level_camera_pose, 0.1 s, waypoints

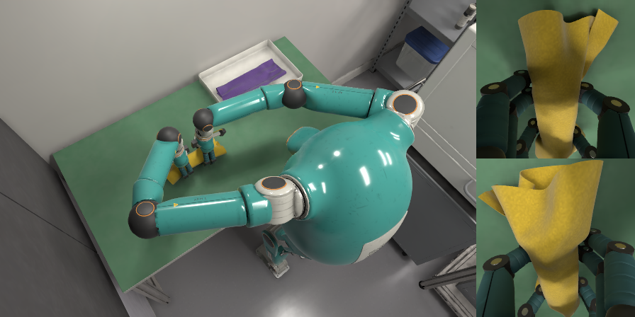R -101 1170 597, -7 100 -3, 52 1 -85, 28, tips 0 -22 146, 12 26 147, -12 21 147. L -170 1170 549, 8 100 4, -53 1 85, 26, tips 0 24 146, 12 -22 146, -12 -16 147. Base. Camera 1201, 2 89 45, 100 -2 0
R475792399493600497552501415028t500500500i500500500m500500500 L458793387508600504447501585026t500500500i500500500m500500500 B500500500

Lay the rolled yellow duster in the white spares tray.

R475787399493600496552501415024t500501500i500499499m500497499 L458787387508600504447501585023t500499500m500502500
